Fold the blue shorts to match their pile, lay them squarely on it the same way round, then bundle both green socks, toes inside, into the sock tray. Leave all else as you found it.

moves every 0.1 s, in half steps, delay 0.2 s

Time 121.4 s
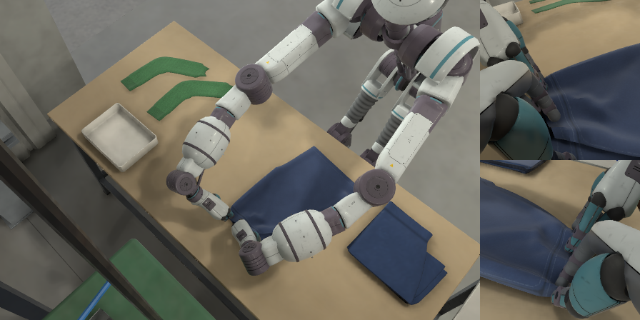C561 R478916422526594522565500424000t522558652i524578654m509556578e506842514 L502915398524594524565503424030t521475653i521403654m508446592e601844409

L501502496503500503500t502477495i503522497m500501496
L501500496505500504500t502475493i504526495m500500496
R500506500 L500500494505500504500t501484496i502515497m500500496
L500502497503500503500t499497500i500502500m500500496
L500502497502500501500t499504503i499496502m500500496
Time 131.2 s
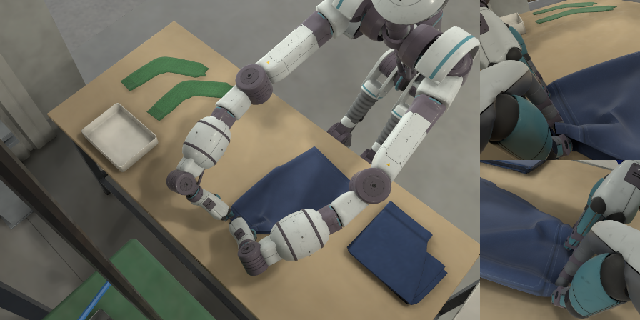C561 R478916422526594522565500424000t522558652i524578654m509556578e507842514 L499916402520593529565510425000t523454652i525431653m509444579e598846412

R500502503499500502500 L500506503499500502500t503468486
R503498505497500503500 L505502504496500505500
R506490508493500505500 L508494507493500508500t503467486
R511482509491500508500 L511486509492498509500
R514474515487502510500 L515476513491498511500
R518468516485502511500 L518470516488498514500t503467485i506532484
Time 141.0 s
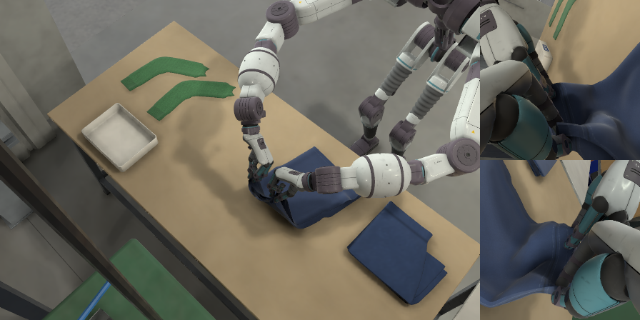C561 R503883443461584462565495424000t522558652i524578654m509556578e536836588 L524883424454583470565509425000t523454652i525431654m509444579e673841435

R530474526486500517500 L532474527487498518500
R532476527487500515500 L533476529487500515500
R533472529487500515500 L535472527487500515500
R535470530486500517500 L533468529486498517500
R536470531486500517500 L536468531486498517500
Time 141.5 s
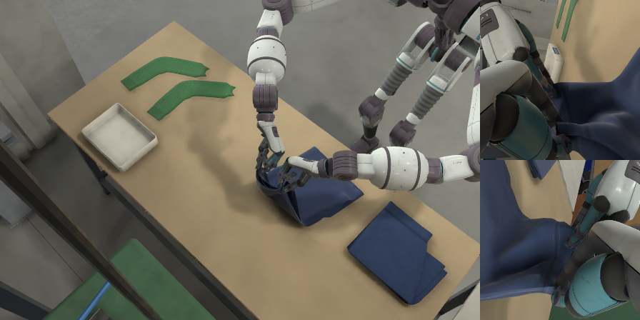C561 R511876450449572452565495424000t522558652i524578654m509556578e532834604 L532876430443571459565509425000t523454652i525431654m509444579e689841430

R538464533484500515500 L538462533486500517500
R541460535485500514500 L539458534487500515500
R542456536487500515500 L541458538487498515500
R544462538487500515500 L543462539487498515500
R542470536486502517500 L543472539486498517500
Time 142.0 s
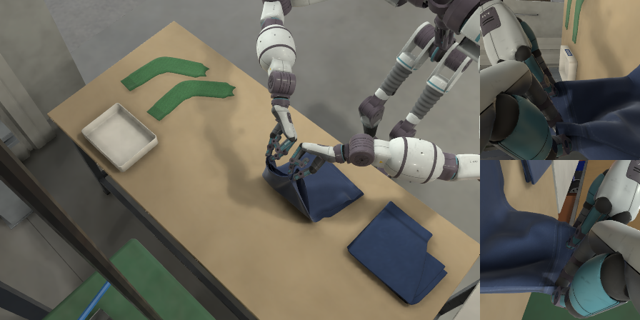C561 R520866458440557444565494425000t522558652i524578654m509556578e531836618 L541866438434557451565509424000t523454652i525431654m509444579e703842428

R541484535487502515500e512536542 L541482535487498515500
R539498534490502512500e511534536 L539498534490498512500
R538508533493500508500e511530533 L538506533493500508500e538526509
R538524533496500505500 L538524533496500505500e536526510
R536528531 L536530531497500503500
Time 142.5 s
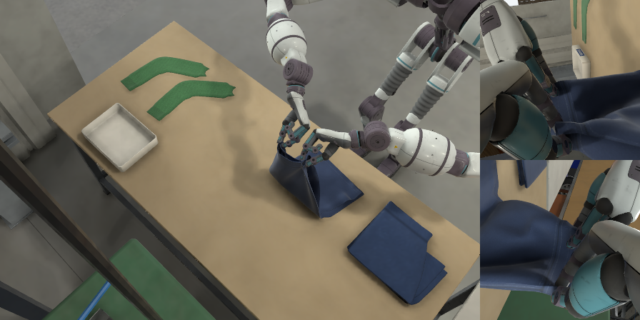C561 R531860467433543439565494424000t522558652i524578654m509556578e533844629 L552860447429543444565510425000t523454652i525431654m509444579e714850430

R539542531497500503500 L538544533497500503500
R536546531496500505500 L536546531496500505500
R538554533 L537554534
R536554531497500503500 L535556533497498503500
R536554531497500503500 L536554531495498503500
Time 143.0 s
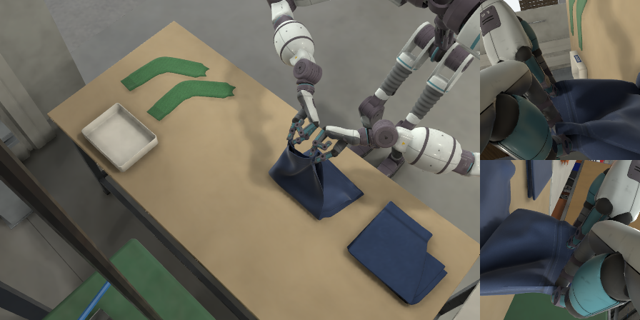C561 R540870475432540438566495425000t522558652i524578654m509556578e537854637 L561870455428539443565510424000t523454652i525431654m509444579e724859434

R536554531496500505500 L536554531
R536548531496502505500 L536548531497500503500
R538546530 L537548534497500503500
R538544530497500503500 L536546531
R536542531 L536544531497500503500
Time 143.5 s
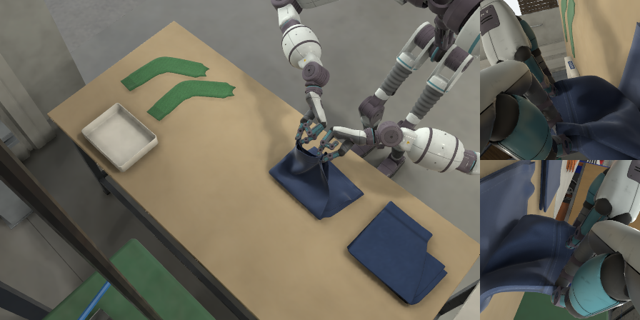C561 R549883483431536438565495424000t522558652i524578654m509556578e545866646 L570883463427536442565510425000t523454652i525431654m509444579e734870441

R536544531499500502500 L536542531
R536542531499502502500 L535544533
R536542531497502503500 L536544531497498500500
R536544531 L536544531496498502500
R536544531 L536544531
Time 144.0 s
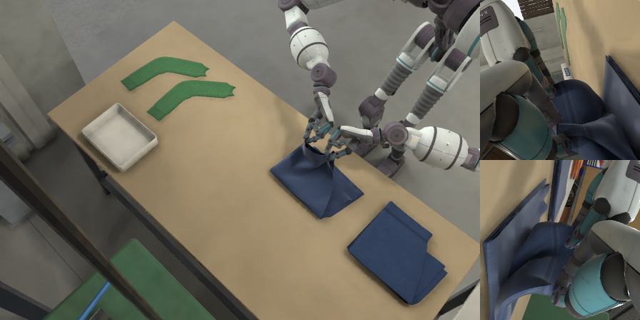C561 R559894491430534437565494424000t522558652i524578654m509556578e553876654 L580894471426534441565510424000t523454652i525431654m509444579e744879450

R535542530497500503500 L535544530499500502500
R532540527 L532540527499500502500
R527536523 L529536525
R523528520 L523528522499500502500
R520524517499500502500 L518526518499500502500
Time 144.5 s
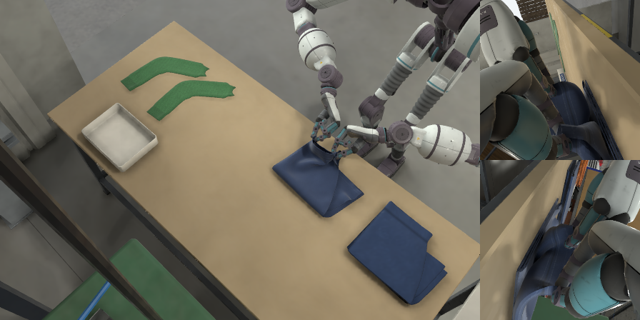C561 R567904498430532436565494425000t522558652i524578654m509556578e564885662 L588904479426532440565510425000t523454652i525431654m509444579e754887460

R514518512 L514518512
R509514508e509506508 L511512509
R505506504 L506506505
R502502501
hold
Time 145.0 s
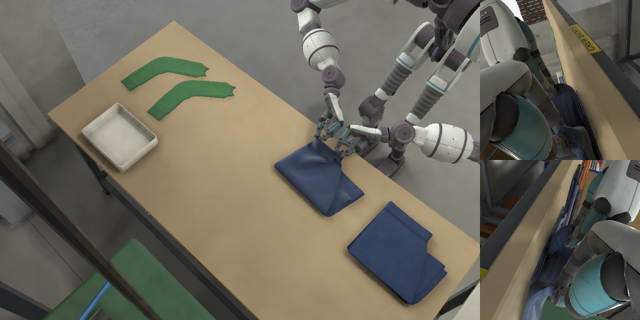C561 R571909502429531436566494425000t522558652i524578654m509556578e570888667 L592909482426531440565510425000t523454652i525431654m509444579e759891466

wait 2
R503502503 L503504503
R506506505 L505506507
R509510508 L508510509
R511510509500502500500 L509510511
R509510508 L509510508
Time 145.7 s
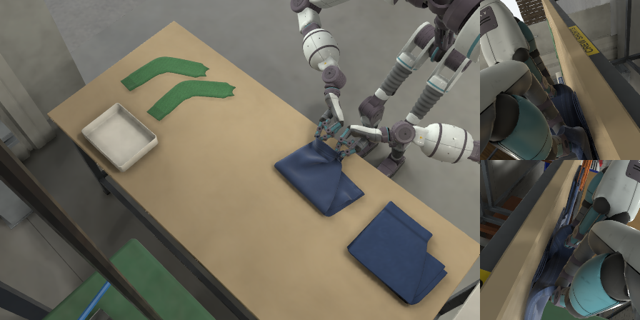C561 R572910502429531436566494425000t522558652i524578654m509556578e570889667 L593910483426531440565510425000t523454652i525431654m509444579e760891467

R509508505t504529485 L508506507i506531485
R503504503t502517492i504477492m500499503 L505504504t502478491i504521491m500500502
Rt500492499i501494498m500499507 L502502501t500499498i500500498m500500505
Rt499475501i499506500m500499512 Lt499514501i497485501m500501511
Rt499472502i498509501m499500511 Lt499517501i495482501m500500509
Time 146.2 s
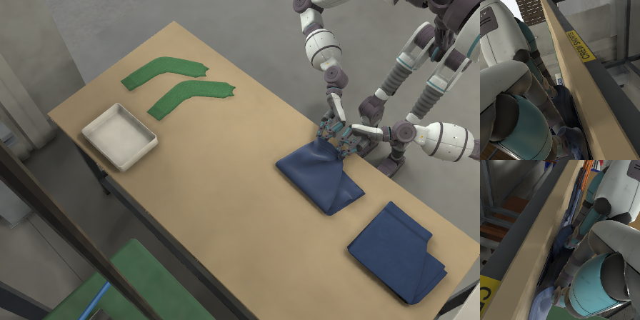C561 R574912504429531437565494424000t522558652i524578654m509555579e573890669 L595912485426531440565510425000t523454652i526431654m509444579e762892470

Rt499477502i498511502 Lt499517501i496483501m500500507
Rt500491501i499504501 Lt500507500i499494500
Rt500499500m500500501 Lt500501500i500499500
Lt500498500i500502500m499501502
hold
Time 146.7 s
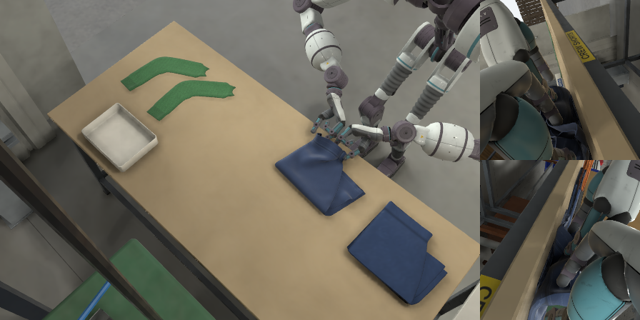C561 R574912504429531437565494424021t521528654i523586655m508555592e573890669 L595912485426531440565510425023t521472653i522412655m509445591e762892470

Lm500500501
R499500502 L501500498
R496500505 L504500495
R495500506 L505500494
R495500506 L505500494
R496502505 L504502495
R496502505 L504502495
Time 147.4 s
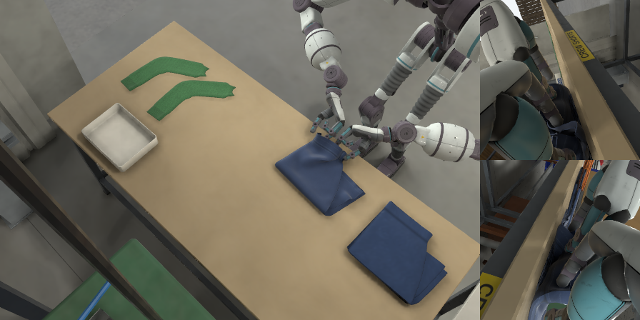C561 R573912505429531437565495424020t521530653i523586655m508554593e573890670 L595912484426531440565509425020t522470653i522414655m509446593e762892469

R496500505 L505502494
R496498505 L505500494
R497500503
hold
hold
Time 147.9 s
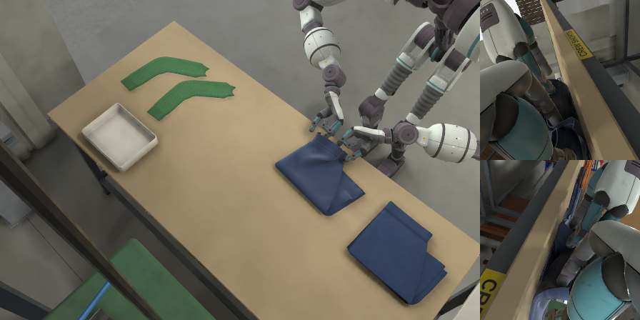C561 R572912506429531437565494424020t521530653i523586655m508554593e573889671 L597912483426531440565510425020t522470653i522414655m509446593e764891469

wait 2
R505500507 L506500505
R512498513 L514500512
R519498521503500500500 L524498518501500498500
R523498528 L531498522
R527498533501500498500 L536496526501500498500
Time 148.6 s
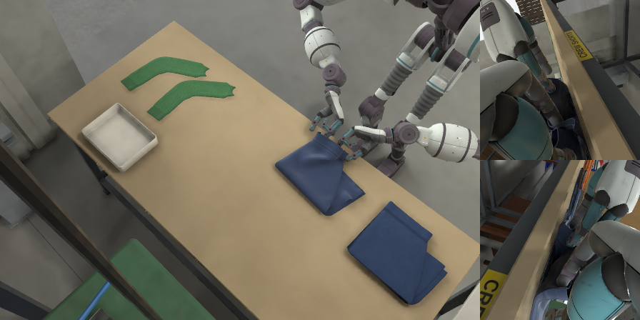C561 R573912507429531437565494424020t521530653i523586655m508554593e573889672 L598913483426531440565510425020t522470653i522414655m509446593e765891470

R528496535503500497500 L539496525503500497500
R524492531503498497500 L535492517503500497500
R518490526504498495500 L529490506504500495500
R509482523505500494500 L524482500505500494500
R502472523508500491500 L522472495507500492500
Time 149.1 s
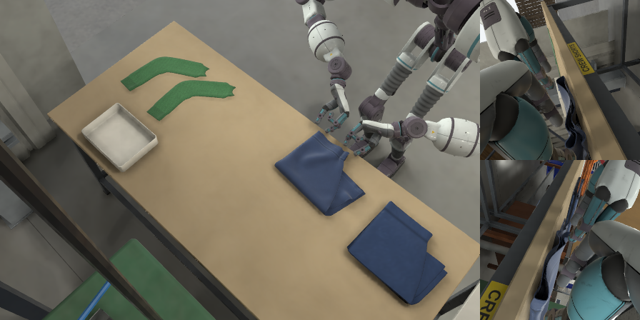C561 R579911515430533437565495424020t521530653i523586655m508554593e575886679 L606911489427533441565510425020t522470653i522414655m509446593e773888472

R496462523508500491500 L522460493508502491500
R493454523508500491500 L519452490508502491500
R492454519507500492500 L518452489507500492500
R490458515505498494500 L515458489505500494500
R490466512504498495500 L511466491504500495500
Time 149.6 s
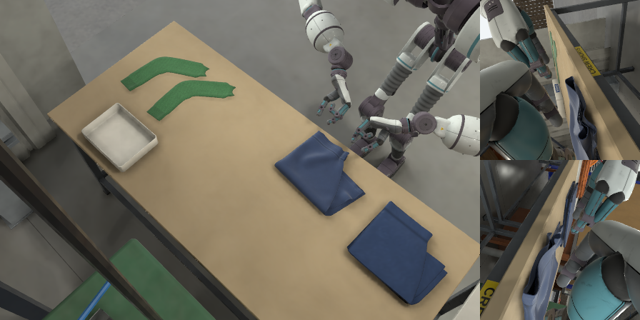C561 R580904521433542439565495424020t521530653i523586655m508554593e568875682 L613904488429542444565509425020t522470653i522414655m509446593e776876463

R492474509504500495500 L507474492504500495500
R496486505 L504486495
hold
L500500500
hold
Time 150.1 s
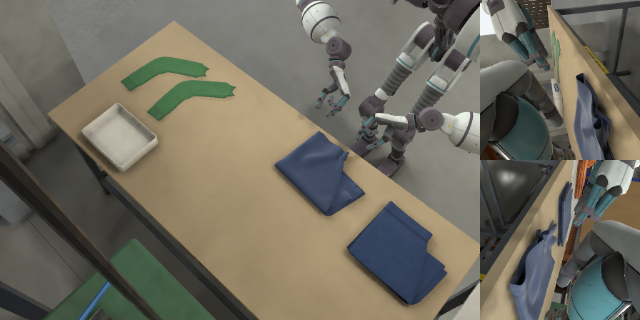C561 R578896524435547441565495424020t521530653i523586655m508554593e562866684 L616896486431547445566509425020t522470653i522414655m509446593e776866456

hold
Lt500505501i500494501m499500505
Lt499518502i501480502m499498523
Lt500529502i505466501m497473550
Lt500537498i506466498m497434553
Lt501527497i506478497m499436535
Li504490497m500457510
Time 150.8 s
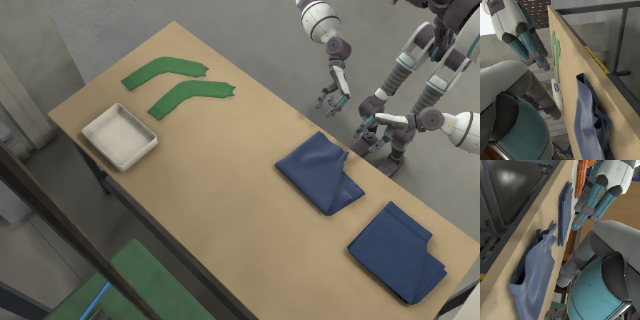C561 R578896524435547441565495424020t521530653i523586655m508554593e562866684 L616896486431547445566509425048t521486655i524393657m507442620e776866456

Li502496499m501479500
Lt500502499
Lm500494500
hold
Rt500497501i500504501m500500503
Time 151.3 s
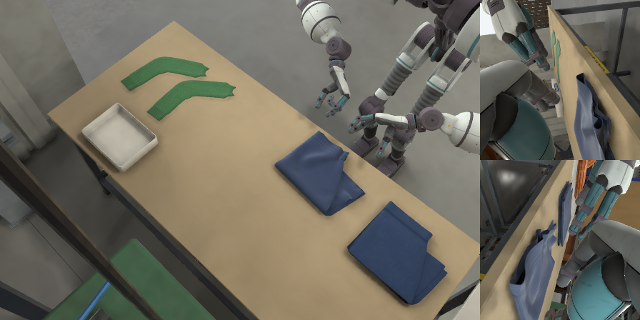C561 R578896524435547441565495424020t521530653i523586655m508554593e562866684 L616896486431547445566509425119t522513652i530372654m506371654e776866456

Rt500486502i500517502m499503520
Rt500471502i504532501m498526548
Rt501468499i504532498m498553553
Rt500471496i506525496m499564539
Ri505514497m499550514
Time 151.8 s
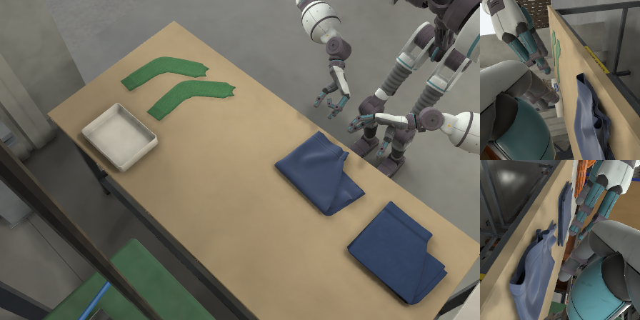C561 R578896524435547441565495424045t521515656i523604658m507558617e562866684 L616896486431547445566509425119t522514651i530371654m506370655e776866456

Rm500527502
Rm500512499
hold
hold
hold
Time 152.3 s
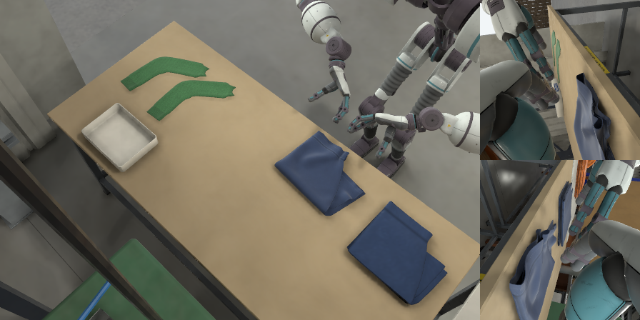C561 R578896524435547441565495424119t521487652i530629654m506629655e562867684 L616896486431547445566509425119t522514651i530371654m506370655e776866456

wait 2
R497496497500502497500i500501500m500499500 L498496496503498500500t500499501i500501500m500501500
R494492492500504494500t500501500i500499500m500498500 L495492488506496500500t500498501m500502500
R489486485501506490500t500503501i500497501m500499500 L491486479508494499500
R486484483500508487500i500498501m500497500e485500477 L488482474513492498500t500497501i500499500m500503500
R483480477500510484500 L486478470515490497500
R481476473500512482500t500503501i500499500m500499500 L484476463518488497500t500499500i500497499
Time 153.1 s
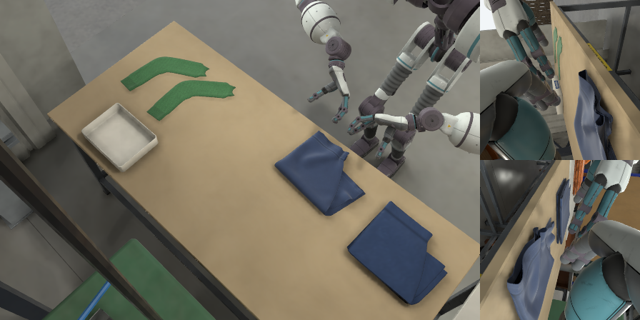C561 R578895523435549442564493423119t521487652i530628654m506629655e561867682 L615895485432548445567511427119t522513652i530376655m506371654e775866455

R476474469501516477500i500498500m500497500 L482474456522486495500t500497501i500501500m500503500
R473472467499518473500t500505501i500501500m500499500 L478472449525484495500t500494501m500502500
R470474464501518472500t500516503i500496501m500495500 L476474448526482494500t500483503i500509502m500506500
R470478461501518472500t500501500i500505499m500498500 L474476451526482494500t500498500i500501500m500502500
R470478461499518473500t500500499i500502498m500495500 L472478452525482495500t499500499i500502499m500505500
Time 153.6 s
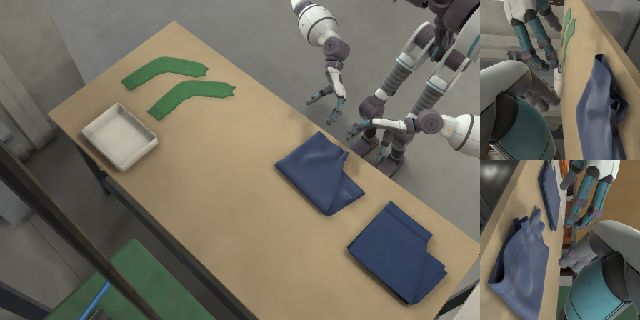C561 R573890517438559449553484417111t521491653i530620656m506626655e557870673 L611890476439559447574520436114t522509653i530375655m506375654e771863450

R472482462499518473500i500502498m500495500 L472480452525482495500t499503498m500505500
R472484462499518473500t500500499i500497498 L474482454525482495500t500499499i500502499m500505500
R470486461499520473500t500502499i500498498m500495500 L473486455526482494500t500497500i500504500m500505500
R472490462499520473500t500503500i500498498m500495500 L471490457528482495500t500495500i500505500m500504500e464506487
R472490462501518474500t500504500i500496499m500495500 L470490458527482497500t500495500i500505500m500505500e462508489
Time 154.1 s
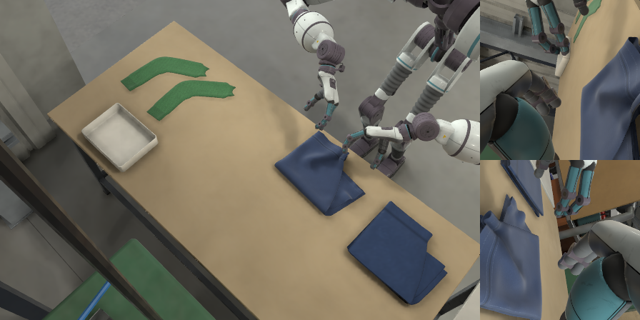C561 R565885507448575459531472409101t522497654i530618657m506619655e554875659 L604884462452575455585529457101t521502653i530380655m506382654e762863446

R470494461501518474500t500505500i500497500m500495500 L469494460525482495500t500496500i500505500m500504500
R470496461502520476500i500497500m500495500 L466496463524480494500t500496500i500505500m500504500
R473500461505522475500t500504500i500496500m500496500 L466498463521478491500t500496500i500505500m500504500
R471502460507524480500t500504500m500496500 L465502464518476489500t500492500i500505500
R471504460508526481500t500504500i500496500m500496500e497510426 L465506467518474489500t500500499i500501500m500501500
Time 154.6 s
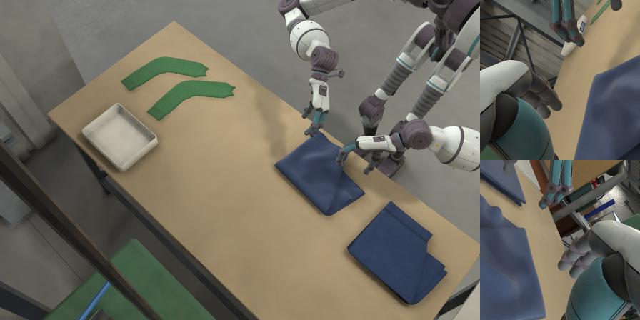C561 R558883497461587468508469405088t522503653i530613655m506611655e553880645 L597883452462587467592532479087t521496653i530388655m506389654e751867443

R473508458510526482500t500504500i500496500m500495500 L465508467518474489500t500499500i500503500m500503500
R473510458510524482500t500504500i500496500 L465510467518474489500t500497500i500504500m500505500
R474516459510524482500t500504500i500496500m500496500 L465514467516476487500t500491500i500505500m500502500
R471518460508526481500t500504500i500496500m500497500 L464520469516476487500t500499500i500501500m500501500
R473520458508526481500t500504500i500496500m500496500 L464522469516474487500t500498500i500503500m500503500
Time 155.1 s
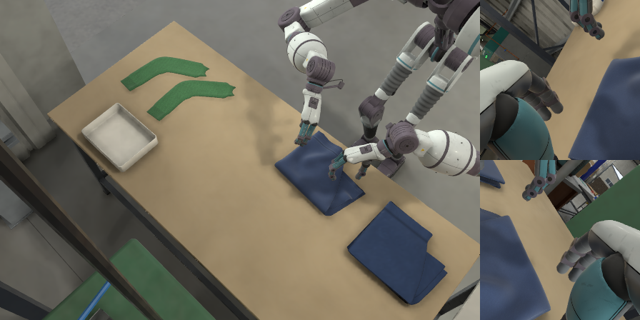C561 R551885488473595483482477404077t522509653i530606655m506605655e553883627 L589885444478594476597524504077t521491653i530394655m506394654e734873443

R473524458510524482500t500504500i500496500m500496500 L462524470518474489500t500497500i500505500m500505500
R473526458510524482500t500504500i500495500m500496500 L462526470518474489500m500505500
R473530458510526482500t500504500i500495500m500496500 L461530472518476489500t500496500i500505500m500505500
R473532458508526481500t500504500i500495500m500496500 L463532473516476487500t500496500i500505500m500505500
R476532461509522484500t500504500 L466532476515478489500t500496500m500505500
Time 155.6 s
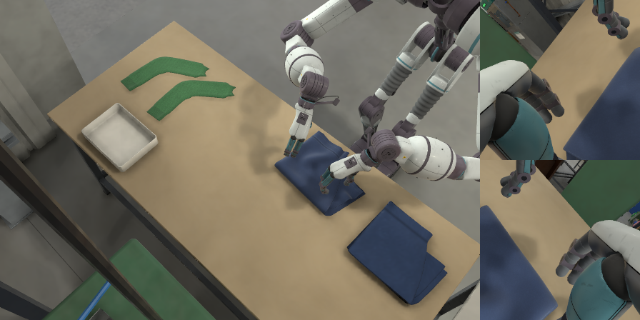C561 R545891478487599496458491410065t522514653i530600655m506599655e556884609 L580891436493599488595510529065t521485653i530400655m506399654e717877444

R479528466506518487500t500504500i500497500m500497500 L467530480513480490500t500496500i500503500m500504500
R482524472505516488500t500504500 L473524485511484494500t499500500i500501500m499500500
R484522479505514491500t500504499i500496499m500498499 L478520489508486494500t500494499i500505499m500502499
R489516485502510494500t499500500i500499500m500499500 L484516491505490497500t500499500i500501500m500501500
R494512489501508496500t500501500i500499500 L488512495503492497500m500501500
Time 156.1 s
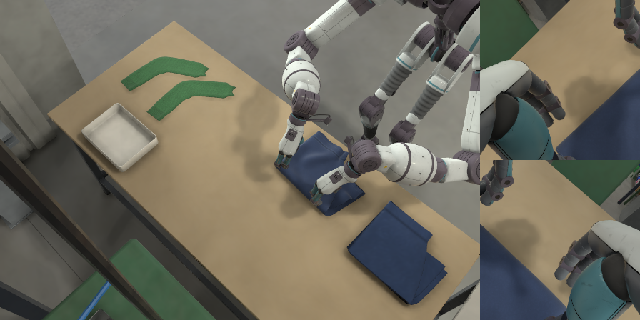C561 R540899469503600504442505419054t522520653i529594655m506594655e559885595 L572899431504600502589496546055t521480653i530405655m506405654e702879446

R497506495t500507500i500495500m500498500 L495508496501496498500t500493500i500504500m500503500
Rt500501500i501500500m499500500 Lt500499500i501500500m500501500
Ri500501500 L500500500500500500500t500496500i500502500m500501500
R500500500i500503500m500501500 Lt500503500i500498500m500499500
R500502500
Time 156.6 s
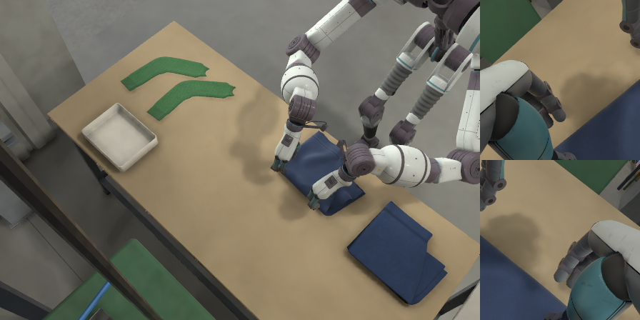C561 R538902466507600505437508423045t522526653i530590655m506592654e560885591 L569902430506600506586492551046t521474653i530409654m506407654e698879447

R498506499 L500504500
R498508499 L499508502i500499500
R497510500 L497512500
R499510502 L496512502
R499512502 L496512502
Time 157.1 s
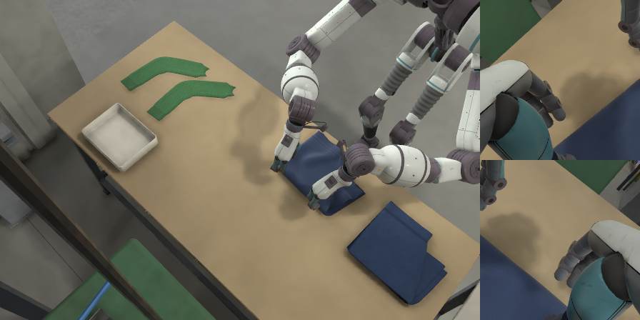C561 R538902466506600505437508423050t521523653i530593655m506593654e560885591 L569902430506600505586492551050t521477653i530407654m506407654e698880448

R498512499e497498503 L497512503
R498512499 L497510500
R498510499 L496510502
R500512500 L496510502
R497512500 L497512503
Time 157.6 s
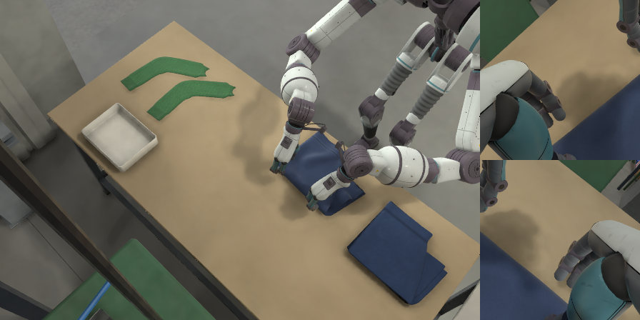C561 R537905466506600505437508423050t521523653i530593655m506593654e560885592 L568905430506600505586492551050t521477653i530407654m506406654e698881448

R497512500 L497512500e500498497
R498512499 L497512500
R500512500 L497510500
R498512499 L497512503
R497512500 L496512502
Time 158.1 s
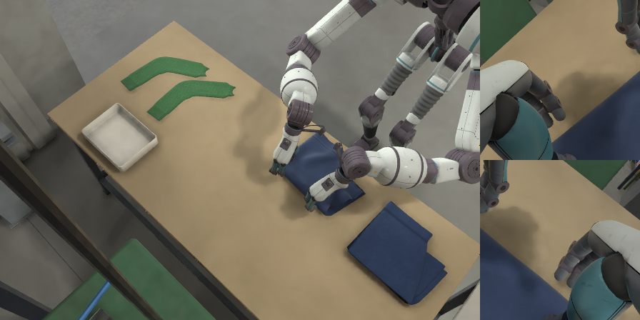C561 R537908466506600505437508423050t521523653i530593655m506593654e561886593 L567908431506600505586492551050t521477653i530407654m506406654e698881449

R497510500 L496512502
R500510500 L497512500
R498510499502500501500 L499512502
R498512499 L497512500
R497510500500500500500 L496510502
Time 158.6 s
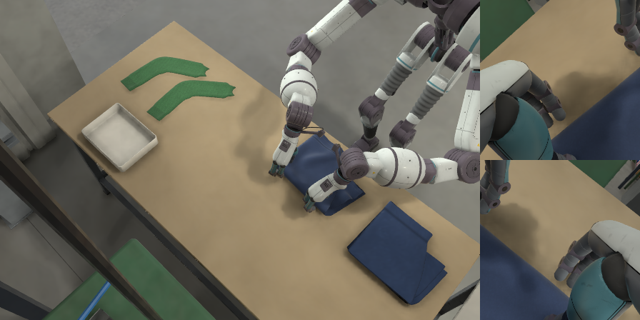C561 R536911466506600505437508423050t521523653i530593655m506593654e561887593 L566911431506600506586492551050t521477653i530407654m506406654e697882450

R497512500 L496510502
L497508503
R500504500
hold
hold
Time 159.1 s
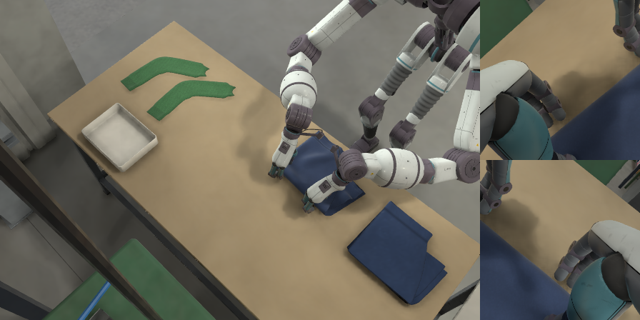C561 R536914466506600506437509423050t521522653i530593655m506593654e562888593 L566914432506600505586492551050t521477653i530407654m506406654e697883450

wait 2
R500502500 L500502500
R500504500 L500504500
R500506500 L500506500
R500506500 L500506500
R502506501 L502506501
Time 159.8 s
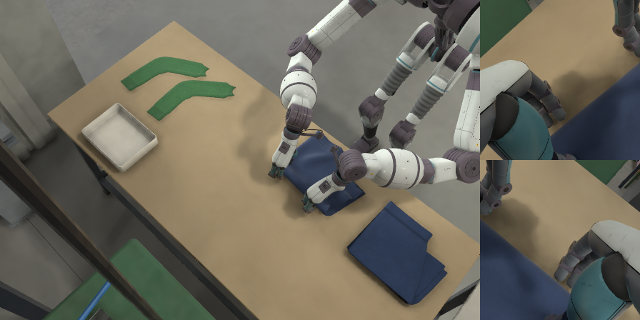C561 R536914466506600506437508423050t521523653i530593655m506593654e562888593 L566914432506600505586492551050t521477653i530407654m506406654e697883451

R502506501 L502506501
R500506500 L500506500
R500506500 L500506500
R500506500
hold
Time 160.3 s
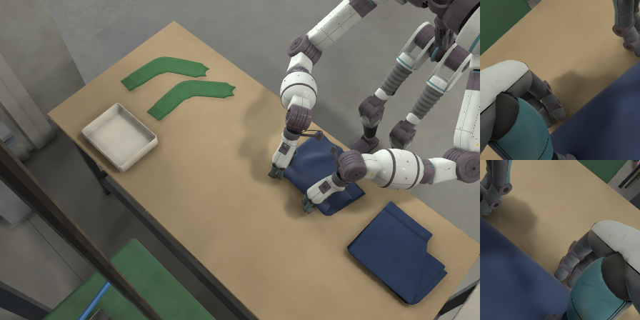C561 R536916466506600506437509423050t521523653i530593655m506593654e562888594 L566916432506600506586492551050t521477653i530407654m506406654e697884451

R500504500 L500504500t500501501
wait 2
R500504500
hold
Lt501502500
Rt500500501 Lt501500500
Rt500501500 Lt500499500
R502506501t500505500i500497500m500498500 L503506500t500495499i500502500m500501500
R503506503t501513498i500492499m500496499 L504506501t500498500i500501500
R502504504t502522495i500486497m500493498 Lt500498500i500504500m500504500
R500504503t502525494i500485497m500491498 L502504501t500497500i500504500m500504500
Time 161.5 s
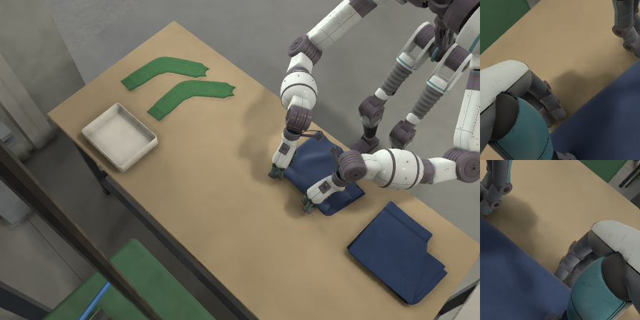C561 R536916466506600506437509423048t521524653i530593655m506593654e563888594 L566916432506600506586492551048t521475653i530407654m506407654e697884451

R499506502t502523493i500485496m500491498 L502504501i500504500m500504500
R502504501t502517495i500488497m500492498 L503504500500500500500t500497500i500504500m500504500
Rt501509498i500493499m500494500 L503504500t501500500i500501500m500501500
R502504501t500506499 L503504500t501487497i500508498m500504499
R502504501t500504500i500495500 L503506503t502473493i500517496m500508498
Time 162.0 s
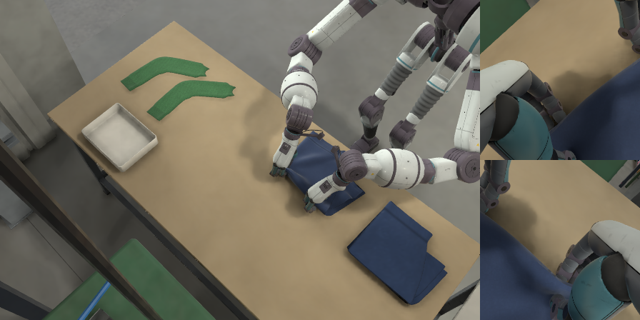C561 R537917467506600506437509423010t523548648i530576651m506582652e563889595 L567916432506600506586492551040t521472653i530412654m506411654e698884451

R503504503t500503500m500497500 Lt503466489i500522494m500511497
R503506503t500500501i500496500 L503504500t503472491i500518495m500510497
R502506504t500502500m500497500 L503504500i499514496m500508498
R502506504t499501500 L504504501t502483494m500507499
R503506503t500507498i499492498m500496499 L504506501t502481493i499516495m500507499
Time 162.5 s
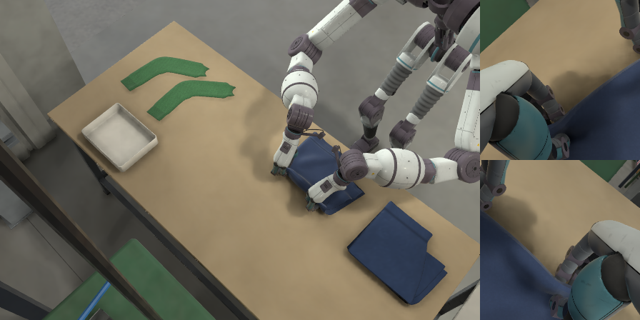C561 R537916467506600506437508423008t523548650i530575653m506578653e563889595 L567916433506600506586492551006t523450648i530426652m506422652e699884451

R503506503m500496499 Li500517494m500508498
R503506503t501517494i499486495m500492498 L506506500t502479491i500520493m501509497
R502504504t502523490i500481493m500491497 Lt503478491i500521493m501509497
R502504504t502524490m500491497 L504506501
R502506504t502524490i500480493m501491497 L504506501m500509497
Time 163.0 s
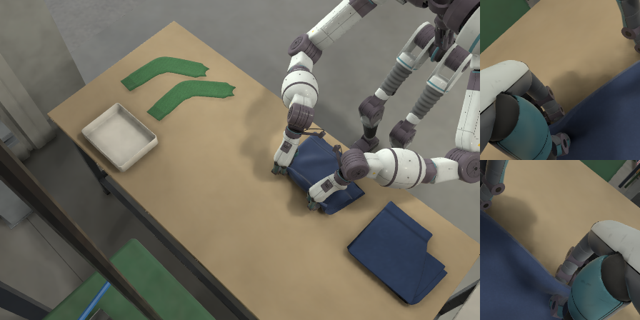C561 R538916468506600506437508423005t523549650i529574653m506576653e563890596 L568916433506600506586492551004t523449649i530425653m506426653e699884451

Rt502525489 Lt502476490i499522492m500510496
R502506501t502526489i499479492m501490497 L503508500
Rm500490496 Lt502475489i498523491
Ri499478491 Lm501510496
Rt502527488m500489496
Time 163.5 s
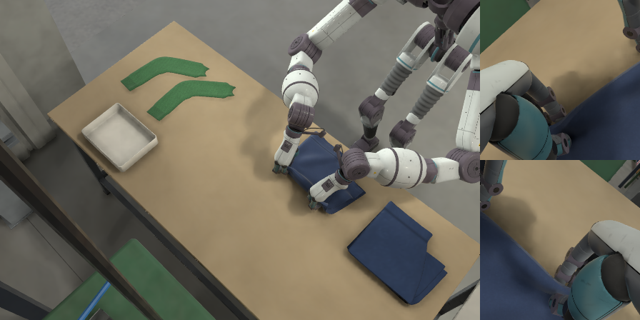C561 R538916469506600506437508423003t524550651i530574654m506574654e563890596 L569916434506600506586492551003t524450650i531426654m505427653e700885451

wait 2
Ri500477491
L501506498
Rt503528488i501477491
hold
Ri501477491m501489495
hold
Rt502529487
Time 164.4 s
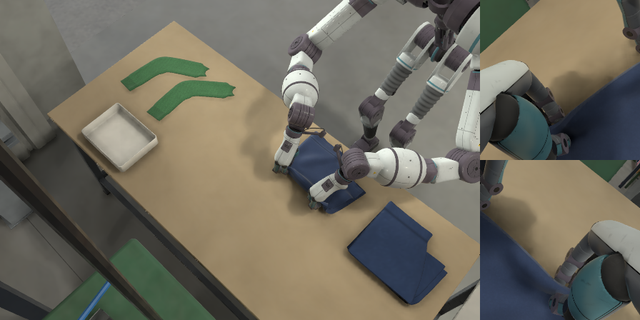C561 R538916469506600506437508423003t524550651i530574654m505573654e563890596 L568916434506600506586492551003t523450650i529426654m506428653e700885451

Ri498476490
R502504501 L503504500
R503498503 L504498501
R505490504 L506490502t503474489
R506480505499500502500 L507482504497498500500
R508470507m501489495 L509472505i500523491
R511462509499500502500 L509464508499500502500i500524491m501511496
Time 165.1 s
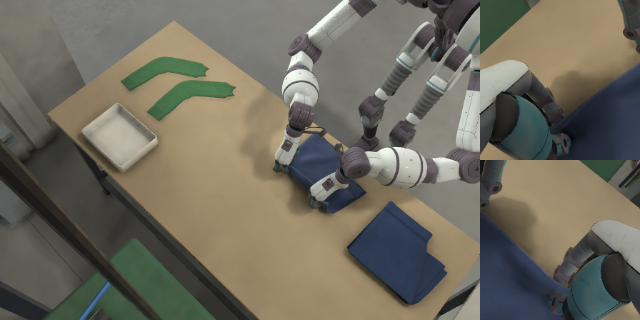C561 R539915469506600506437508423003t524550651i531573654m505572654e563890597 L569914434506600506586492551003t523450650i529426654m506427654e700884451

R512454510497500503500m501489495 L512454510499500502500
R515450513 L515450513499500502500t503473488
R517446517499500502500 L517446514497500503500t503472488i501524490m500511495
R518446516499498502500 L518446516
R520446517 L520448517499500502500
